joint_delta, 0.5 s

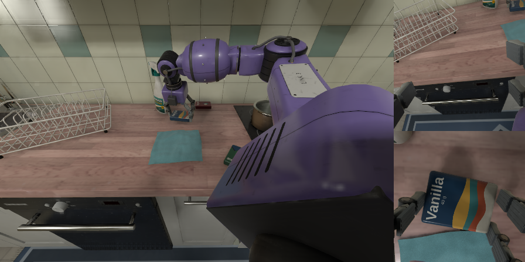R joints -32 108 63 99 -94 85 90, 522 -537 63, 10 -30 -95, -94 -34 0, 99. L joints 80 58 2 139 -99 88 26, 505 41 248, 53 -68 -51, -80 -60 -3, 128. Torso joints 351. Camera 169 -76 380, 40 -70 -59, -87 -49 0

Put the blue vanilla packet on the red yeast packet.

R467445576384500517280498
